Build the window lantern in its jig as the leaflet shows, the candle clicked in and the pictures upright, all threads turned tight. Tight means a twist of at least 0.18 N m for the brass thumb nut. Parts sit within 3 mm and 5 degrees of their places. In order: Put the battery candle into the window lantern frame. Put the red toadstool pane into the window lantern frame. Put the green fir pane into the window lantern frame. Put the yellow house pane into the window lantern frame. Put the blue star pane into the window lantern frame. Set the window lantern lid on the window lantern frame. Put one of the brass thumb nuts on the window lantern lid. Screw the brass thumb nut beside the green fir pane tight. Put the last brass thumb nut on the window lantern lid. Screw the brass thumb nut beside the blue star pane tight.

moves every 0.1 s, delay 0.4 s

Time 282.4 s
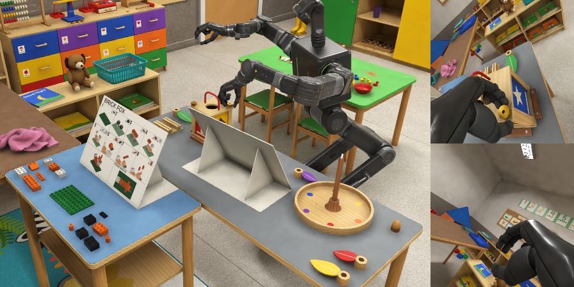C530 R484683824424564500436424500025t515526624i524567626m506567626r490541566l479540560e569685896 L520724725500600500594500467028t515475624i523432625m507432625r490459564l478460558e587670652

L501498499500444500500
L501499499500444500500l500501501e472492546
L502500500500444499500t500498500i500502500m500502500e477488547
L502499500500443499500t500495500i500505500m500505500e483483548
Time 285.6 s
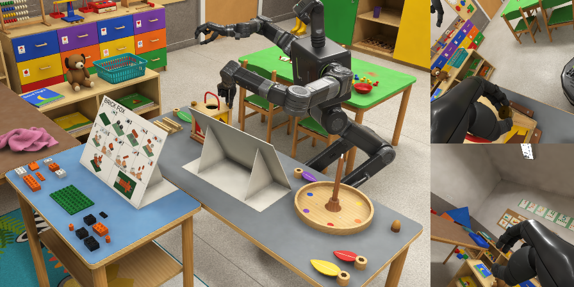C530 R484683825424564500436424500025t515526624i524567626m506567626r490541566l479540560e569685896 L520724725500600500496501400019t516471624i524436625m506438625r490457557l478458552e577688658

Lt500503500i500496500m500496500
L501499500i500498500r500501502l501501502
L501499500500493500500r500501504l501501503
L501499499500482500500i500501500r500503505l501502506e511496488
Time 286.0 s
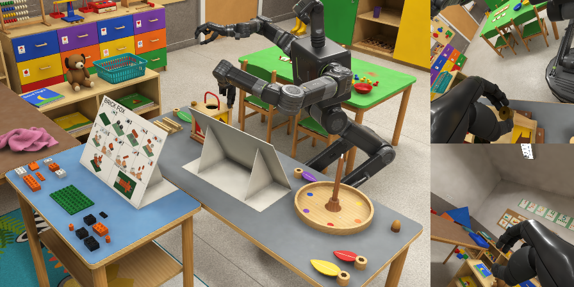C530 R484683825424564500436424500025t515526624i524567626m506567626r490541566l479540560e569685896 L520724725500600501480501402024t516473624i523433626m506435625r490457556l478458551e575689660

L502499499500467500500t500499500r500501506l500500504
L502499499500454500500l500501502
L502498499500451501500r500499503l500500502e527479480
L501498500500453501500r500500502
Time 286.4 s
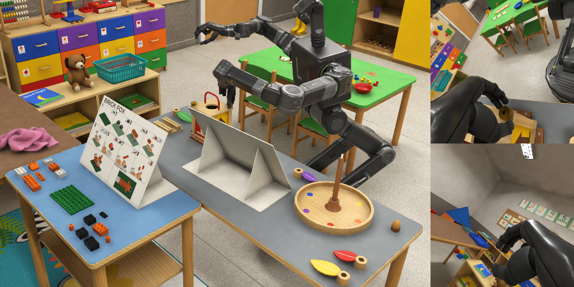C530 R484683825424564500436424500025t515526624i524567626m506567626r490541566l479540560e569685896 L520724725500600500488500401030t515476625i523430626m506432625r490459559l478459553e577688658

L501498500501456500500r500500502e515471494
L501500500501457500500l500500502
L501499500500457500500r500500501
L501499500500456500500e494475512
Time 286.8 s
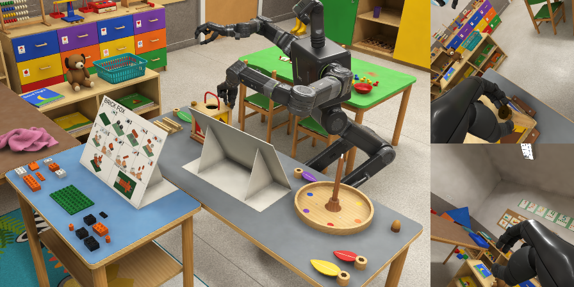C530 R484683824423564500436423500025t515526624i524567626m506567626r490541566l479540560e569685896 L520724725500600499549499413028t516475625i523431626m506432625r490459564l478460557e587680650

L501499500501455500500l501501501
L501498500500452500500
L500499500500448500500e474481531
L500499500500445500500
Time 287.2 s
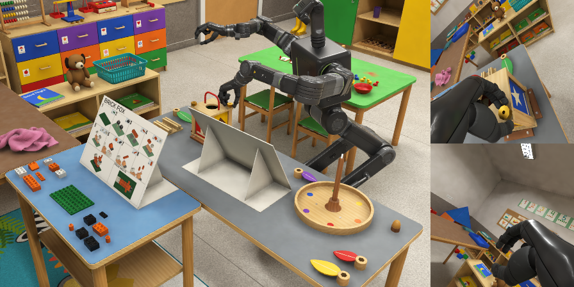C530 R484683825424564500436424500025t515526624i524567626m506567626r490541566l479540560e569685896 L520724725500600500591500458028t516475625i523431626m506432625r490460566l478460559e588670652

L500499499500444500500e469486544
L501499499500444500500
L501499499500444500500
L502499500500445499500t499495500i500505500m500504500e478494544
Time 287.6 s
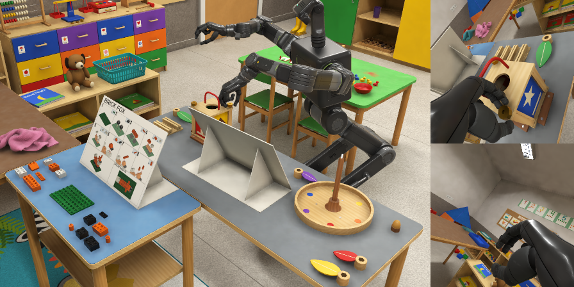C530 R484683825424564500436424500025t515526624i524567626m506567626r490541566l479540560e569685896 L520724725500600501596500528028t516475625i523431626m506432625r490460566l479461560e579662664

L503499500500445498500i500506500e484486546
L502498500499449499500t500495500m500505500e490481546
L501498500500459500500t501496499i500502499m500501500e494487534
L501499500500476500500t502488496i499505498m500504498r500500498l500499498
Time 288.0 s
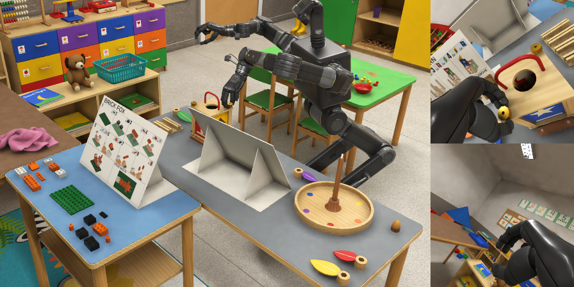C530 R484683825424564500436424500025t515526624i524567626m506567626r490541566l479540560e569686896 L520724725499600501546500589028t516475625i523432626m506432625r490460566l479461560e568659681

L501499499500501500500t503481493i499509496m500507496r500500497l501500497
L501499499500524500500t503481493i499510496m500508496l501500497
L501498499501543501500t503481494i499510497r500500497l501500497e513489480
L501499499501553500500i498511497r500500497
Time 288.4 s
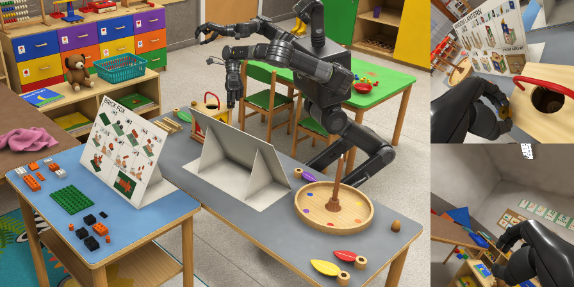C530 R484683825424565500435424500025t515526624i524567626m506567626r490541566l479540560e569685896 L520724725500600500482500598020t514471625i524436626m506436625r490460566l479461560e565654695

L501499499500557500500l500500498
L500499499500556501500r500500497l500500498
L500498499501556501500
L501499500500557500500t502480493r500499497l500499498
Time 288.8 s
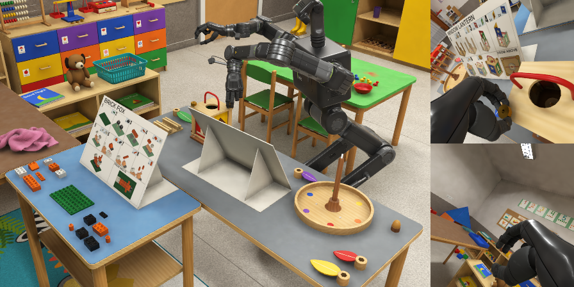C530 R484683825424564500436424500025t515526624i524567626m506567626r490541566l479540560e569685896 L520724725500600500522500597017t515469624i524436625m506437624r490460562l479461556e570651687

L501499500500557500500e529516455
L501499500500555500500
L500498499501550501500r499499499l500499499e523517470
L500498499501545501500
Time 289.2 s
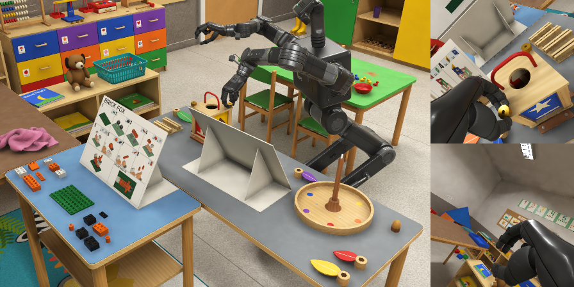C530 R484683824423564499436423500025t515526624i524567626m506567626r490541566l479540560e569685896 L520724725500600500587500550017t515469624i524436625m506437624r491460559l479461554e580654668

L501498499501542501500
L501499500501540500500r500499499l500499499
L500498500500540500500e496535490
L500498500500542500500e488550494
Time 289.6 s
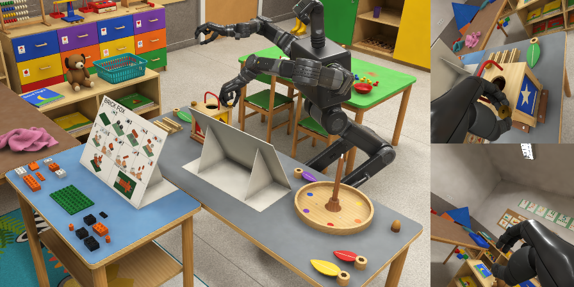C530 R484683824423564500436423500025t515526624i524567626m506567626r490541566l479540560e569685896 L520724725500600500597500476017t515469624i524436625m506437624r490459557l479459552e589661654

L501499499500544500500e483552501
L501499498500549501500
L502499499500552501500t501485495i499508497m500505498
L502498501500545500500t500495499i500503500m500502500
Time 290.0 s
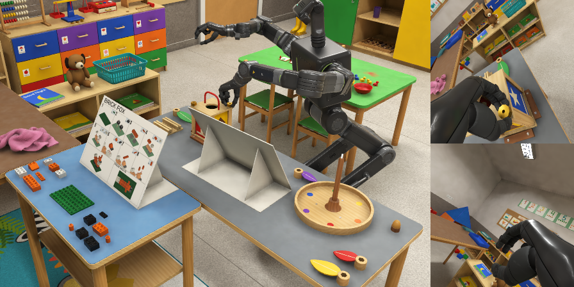C530 R484683825424564500436424500025t515526624i524567626m506567626r490541566l479540560e569685896 L520724725500600500567500426017t515469624i524436625m506437624r490458556l478458551e588676650

L502498501500534500500t500501500i500499500m500499500
L502498500500519500500t500501500i500499500m500499500
Lt500501500i500498500m500498500
Lt500502500i500498500m500498500
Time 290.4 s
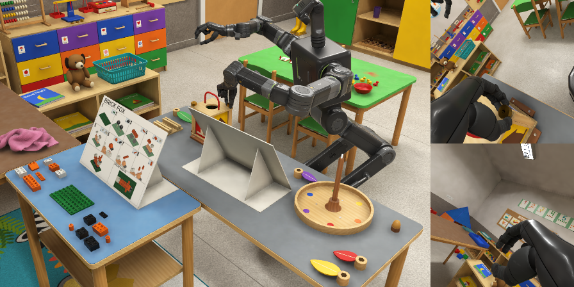C530 R484683824424564500436424500025t515526624i524567626m506567626r490541566l479540560e569685896 L520724725500600501504501400017t515469624i524436625m506437624r490458556l478458551e578688657

L501499499m500498500
hold
L501499500500492500500t500501500r500501501l500501501
L501500499500481500500t500502500i500499500m500499500r500503503l500500503
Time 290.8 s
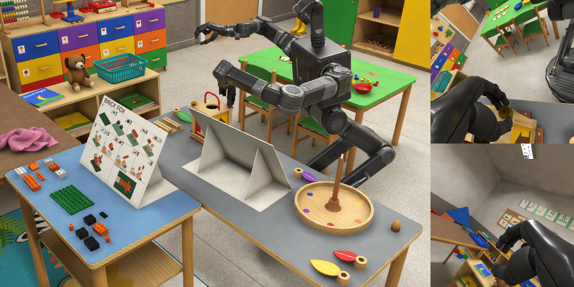C530 R484683825424564500436424500025t515526624i524567626m506567626r490541566l479540560e569685896 L520724725500600501481501402022t515471624i524434625m506435624r490458556l478458551e575688660

L501499499500467501500m500498501r500501506l500501504
L501499499499454501500r500501505l501503504e526488477
L502499499500450500500l501502505e526479480
L502499500501453500500r500500502e521473487
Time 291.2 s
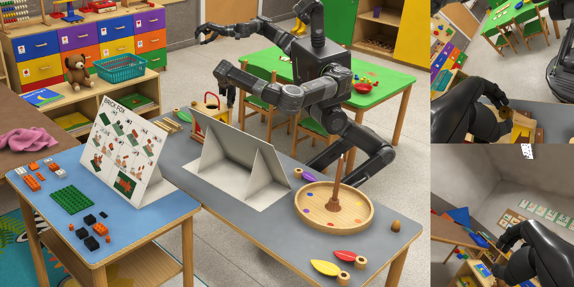C530 R484683825424564500436424500025t515526624i524567626m506567626r490541566l479540560e569685896 L520724725501600500489500401025t515473624i524433625m506434624r490458557l478459552e577688658

L501498500501456500500r500500502
L501498500501456500500r500500502l500500502
L501499500500457500500r500500502e501475505
L501499500500456500500r500500502
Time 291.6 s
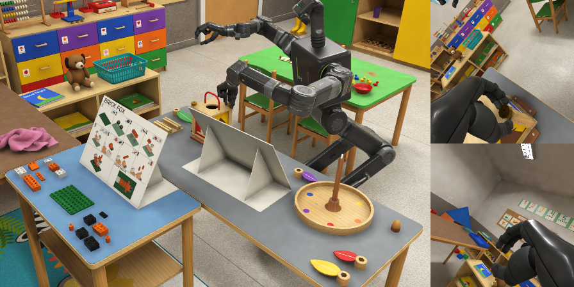C530 R484683824423564500436423500025t515526624i524567626m506567626r490541566l479540560e569685896 L520724725500600500550499414028t515474624i524432625m506432625r490460562l479461557e587681650

L501499500500455500500e487478517
L501499500500452500500
L500498500500448500500e472481533
L500499500500445500500
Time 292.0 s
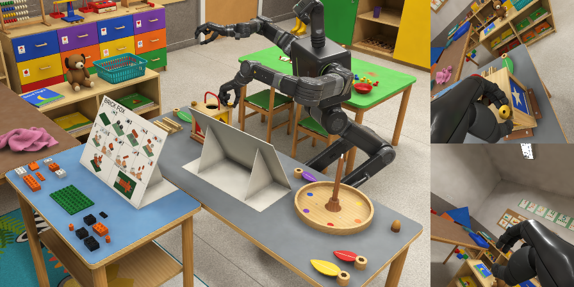C530 R484683825424564500436424500025t515526624i524567626m506567626r490541566l479540560e569685896 L520724725500600500591500459028t515474624i524432625m506432625r490460565l478461560e588671652

L500499499500444500500e469485545
L501499499500444500500m500499500
L502499499500444499500e475489547
L502499500500445499500t500496500i500505500m500505500e480488546
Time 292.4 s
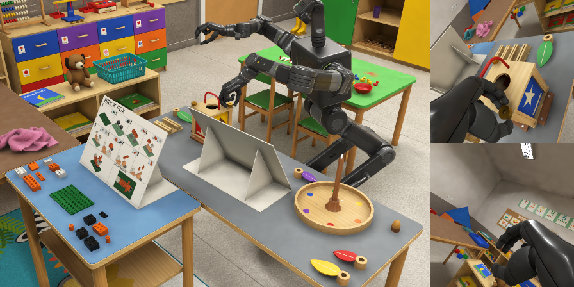C530 R484683825424564500436424500025t515526624i524567626m506567626r490541566l479540560e569685896 L520724725500600500596500529027t515474624i524432625m506432625r490460566l479461560e578663664

L502499500499444499500e484487546
L502498500499451500500t500496500i500505500m500505500e490486541
L501498500500462500500t501500500i500501500m500501500
Lt501492498i499504499m500504498r500500499l500500499
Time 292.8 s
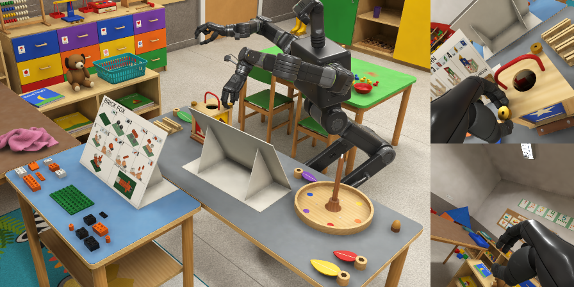C530 R484683825424564500436424500025t515526624i524567626m506567626r490541566l479540560e569685896 L520724725500600501545499589028t515474624i524432625m506432625r490460566l479461560e568658682

L501499499501506500500t502484495i498508497m500508496r500500497l501500497
L502499499500528500500t502479493i498510496m499511495
L501499499500543500500t501487496i499506498m499506497r500500497l501499497
L501499499500551500500t500487496m500506498r500500497l501500497
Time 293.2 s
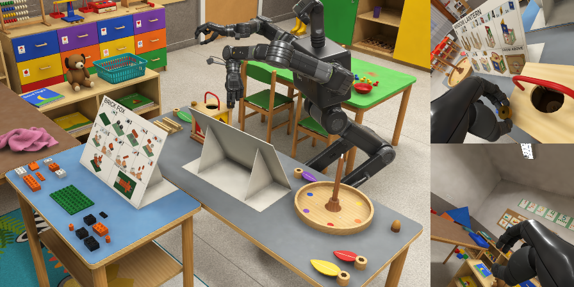C530 R484683825424564500436424500025t515526624i524567626m506567626r490541566l479540560e569685896 L520724725500600500483500599021t515472624i524436626m506435626r490460566l479461560e565656693

L501498499500554501500t500485495i499506498r500500497e520494466
L501498499500555501500t500483494i499508497m500508497r500500497l500500498
L501499499501555500500t500481493i499509497m499509496r500500497l500500498e526504457
L501499499501554500500t500481494l500500498
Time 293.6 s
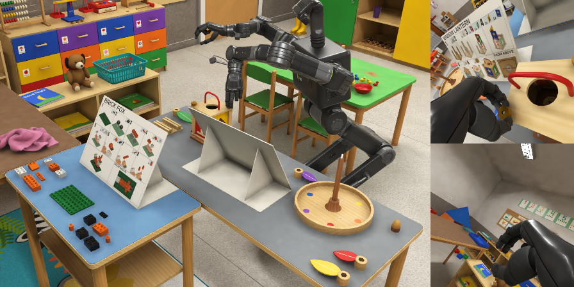C530 R484683825423564500436423500025t515526624i524567626m506567626r490541566l479540560e569685896 L520724725501600500527500596017t516470624i523438625m506437624r490460562l479460556e569654685

L501498499500554501500r500499498l500499498e528514459
L501499499500552501500
L501498499501548500500
L500498499501545500500t499481494r499499499l500499499e517520476
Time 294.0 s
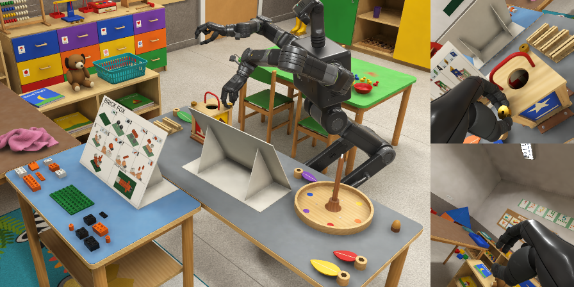C530 R484683824424564499436424500025t515526624i524567626m506567626r490541566l479540560e569685896 L520724725501600500588499548017t516469623i523438625m506437625r491460559l479460553e580655667

L500498499501542501500
L500498499501540501500
L500498499501540500500r500498499e498533490
L500498499501540500500e491544494
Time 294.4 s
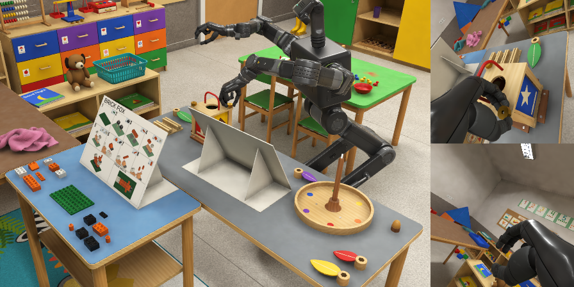C530 R484683824424564500436424500025t515526624i524567626m506567626r490541566l479540560e569685896 L520724725501600499597499477017t516469624i524438625m505437625r491459557l479459552e589663654

L500499499501540500500e486544500
L500499499501538500500
L500499500501537500500
L500499500501537500500
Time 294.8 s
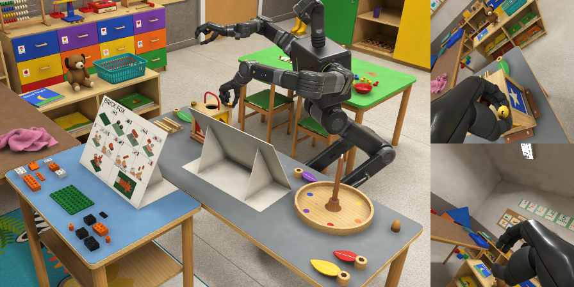C530 R484683825424564499436424500025t515526624i524567626m506567626r490541566l479540560e569685896 L520724725500600499568499427017t516469624i524438625m505437625r490458556l478459551e588676650

L501499500500533500500t498491497i499504499m500504499
L501498500500525500500t499500500i500501500m500499500
L501498501500517500500t498501500i500499500e489499511
Lt498501500m500498500
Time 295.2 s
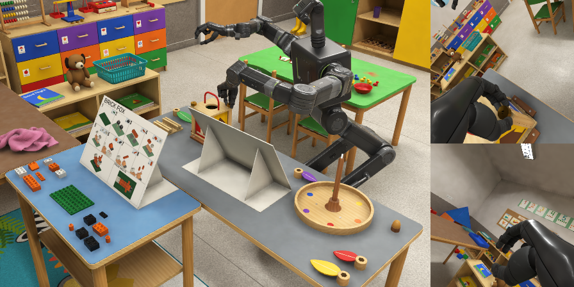C530 R484683825424564500436424500025t515526624i524567626m506567626r490541566l479540560e569685896 L520724725500600500520500402017t517469624i524438625m505437624r490457556l478459551e581686654

Lt498501500i500498500m500497500
Lt499501500m500497500
hold
L501499499500495500500t499501499
